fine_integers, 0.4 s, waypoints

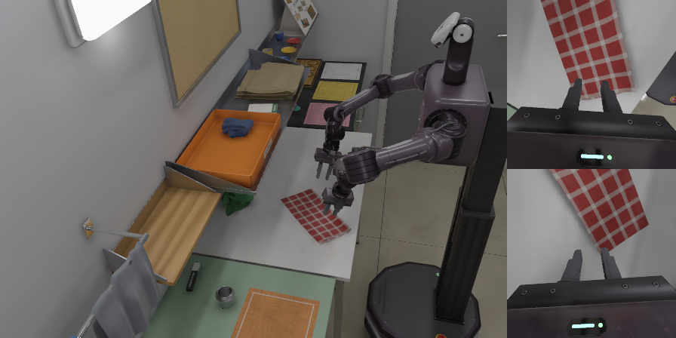R 499 -77 99, 20 26 -94, 94 22 26, 30. L 433 147 98, 30 -10 -95, -91 -32 -26, 30. Base. Camera 258 1483 1324, 27 -76 -59, -96 -28 -8
49897,-7724,9927,18875,24550,5251,3034,43269,14658,9813,-24305,17697,-4596,3009,0,0,0

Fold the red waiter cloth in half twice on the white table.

47732,-4029,10297,24205,20772,4410,4562,50364,15272,10205,-20914,23787,-3017,4638,6,3,1
